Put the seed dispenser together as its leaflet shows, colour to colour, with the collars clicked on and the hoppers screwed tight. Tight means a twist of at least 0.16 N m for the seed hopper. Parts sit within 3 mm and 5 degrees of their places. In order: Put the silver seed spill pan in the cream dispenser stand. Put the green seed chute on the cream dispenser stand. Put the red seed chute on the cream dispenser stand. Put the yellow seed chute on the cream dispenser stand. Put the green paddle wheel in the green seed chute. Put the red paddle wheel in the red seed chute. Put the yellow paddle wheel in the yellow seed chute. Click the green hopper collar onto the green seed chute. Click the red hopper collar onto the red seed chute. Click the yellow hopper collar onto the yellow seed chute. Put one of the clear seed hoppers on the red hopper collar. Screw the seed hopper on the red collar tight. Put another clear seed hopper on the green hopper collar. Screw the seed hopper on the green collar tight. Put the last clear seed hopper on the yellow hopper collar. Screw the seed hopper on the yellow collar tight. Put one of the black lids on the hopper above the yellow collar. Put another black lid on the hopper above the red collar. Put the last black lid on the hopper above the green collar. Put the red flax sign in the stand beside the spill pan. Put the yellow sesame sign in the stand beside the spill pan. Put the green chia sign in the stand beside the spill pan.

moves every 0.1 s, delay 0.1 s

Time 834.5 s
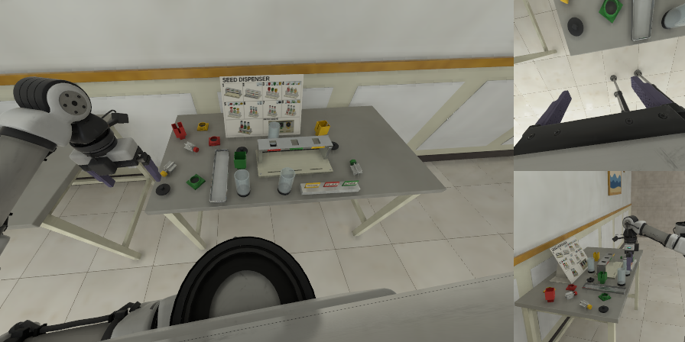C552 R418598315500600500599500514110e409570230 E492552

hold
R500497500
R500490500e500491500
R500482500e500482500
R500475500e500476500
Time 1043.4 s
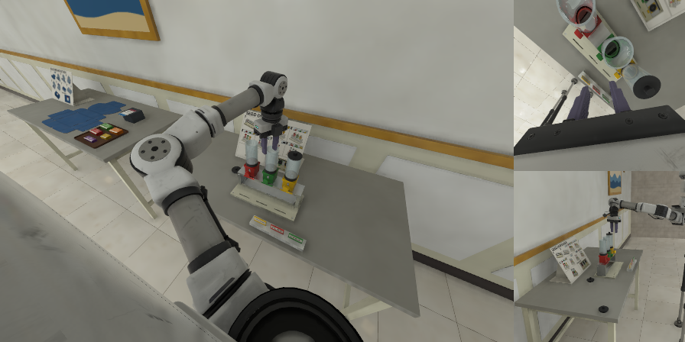C544 R510602380500600499586500551036e454556312 E527544

R459534500
R460536501
R461537502
R462538504500499501500
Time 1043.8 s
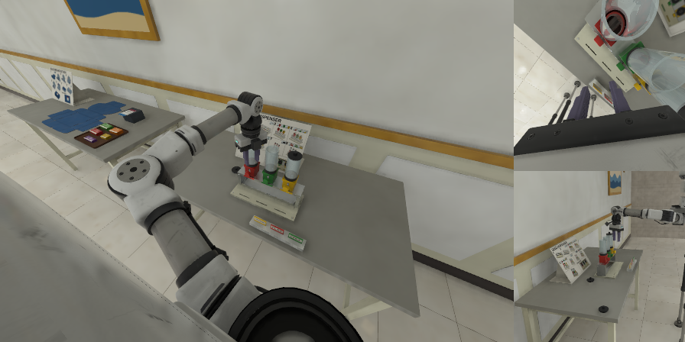C544 R493616380500600499585500552036e444564306 E527544

R464539505
R465539507500499500500
R466540509
R467540512
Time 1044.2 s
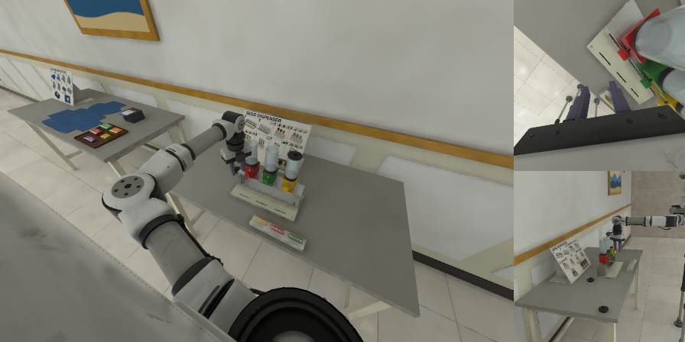C544 R478632383500600499585500553036e439572302 E527544

R469541514
R470542515
R471542516
R477533513
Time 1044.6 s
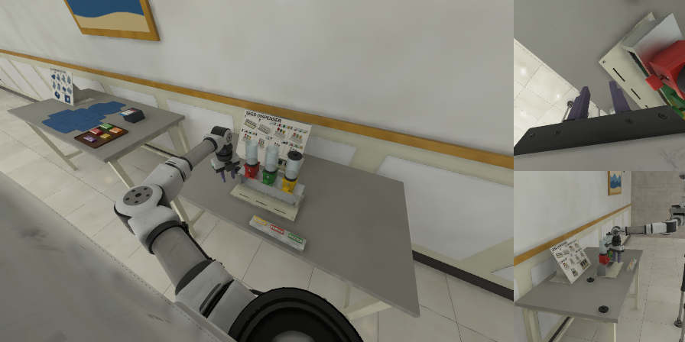C544 R465649389500600499585500553036e439581302 E527544

R489516507
hold
hold
hold
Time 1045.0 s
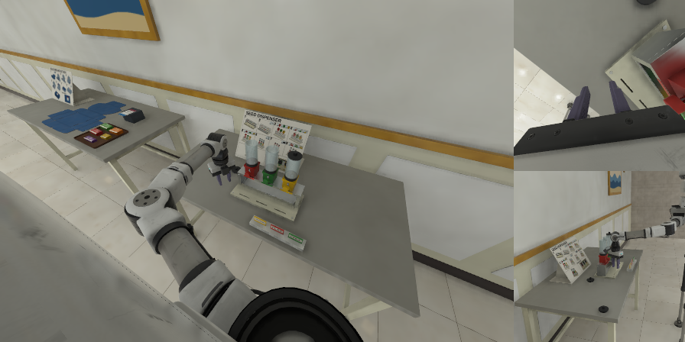C544 R461655391500600499585500553036e440586304 E527544

R500500500500499500500
hold
R500500500 B500502500
B500507500
B500512500
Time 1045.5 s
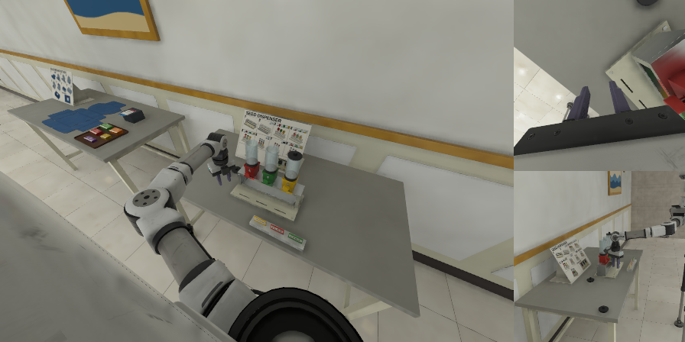C544 R461655391500600499584500554036e440586304 E527544

B500517500
B500521500
B500526500
B500530500
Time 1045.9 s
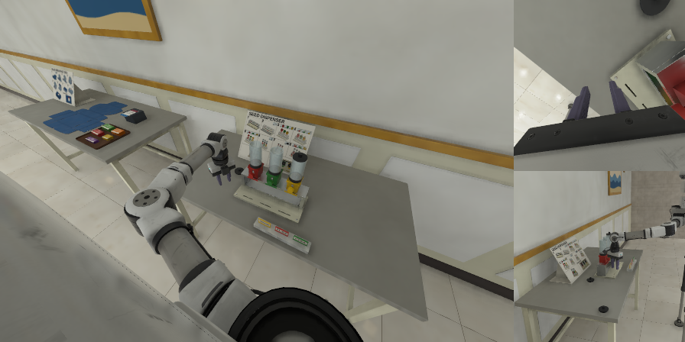C544 R461655391500600500584500554036e440586304 E527544

B500534500
B500536500
B500539500
B500542500
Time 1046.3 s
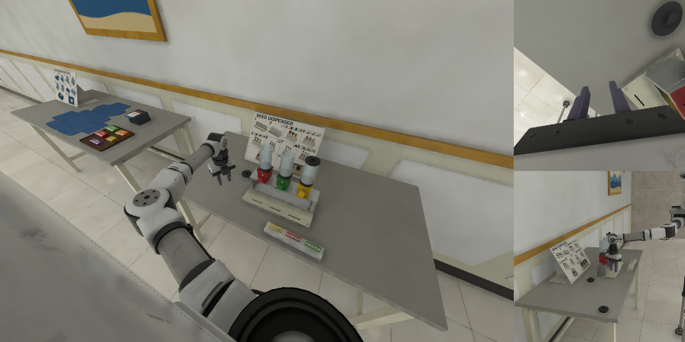C544 R461655391500600499584500554036e440586304 E527544

B500544501
B500545501
B500546500
B500546500
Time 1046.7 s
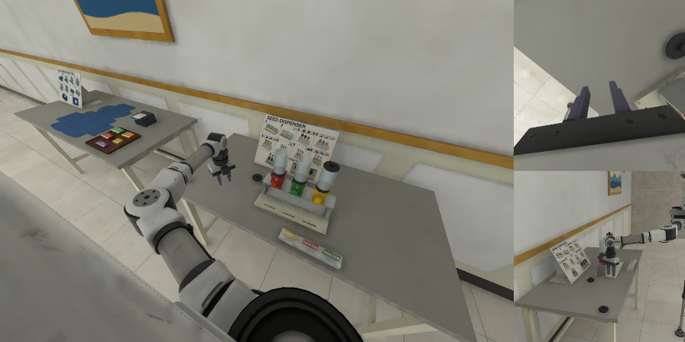C544 R461655391500600499584500554036e441586304 E527544

B500546500
B500545500
B500543500
B499541500
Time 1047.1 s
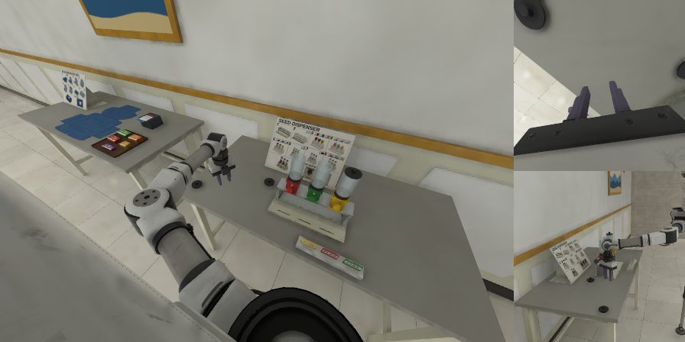C544 R461655391500600499584500554036e440586304 E527544

B499539500
B500536500
B500533500
B500529500
